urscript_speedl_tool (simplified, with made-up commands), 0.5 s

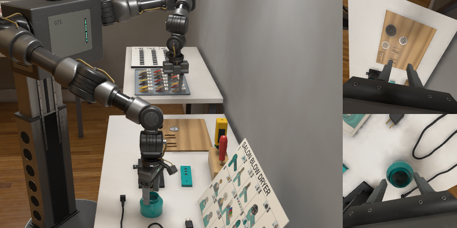R -49 827 1099, 0 100 0, -37 0 -93, 72. L 32 649 1662, 0 100 1, 99 0 14, 38. Base. Camera 900, 1 43 90, 100 -2 0

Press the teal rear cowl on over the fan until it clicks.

right: speedl(in_tool([0.000, 0.000, 0.002, 0.00, 0.00, 0.00]), a=5)
right: rq_move(181)
left: speedl(in_tool([0.000, 0.000, 0.000, 0.00, 0.00, 0.00]), a=5)
left: rq_move(167)
set_base([0.000, 0.000, 0.000])
